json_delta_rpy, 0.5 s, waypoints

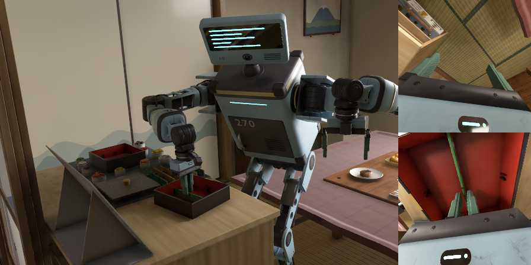R 552 -48 42, -1 0 -100, 99 -14 -1, 14. L 355 446 188, 0 0 -100, -25 97 0, 110. Base. Camera 1585 785 613, -78 -57 -26, -58 81 -6

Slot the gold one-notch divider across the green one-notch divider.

{"right": {"position": {"x": -20.8, "y": -42.4, "z": 78.1}, "rotation": {"roll": 0.1, "pitch": -0.2, "yaw": -2.8}, "grip": 0.21}, "left": {"position": {"x": -0.1, "y": 0.0, "z": 0.0}}, "base": {"forward": -0.2, "left": -0.1, "turn_left": 0.0}}
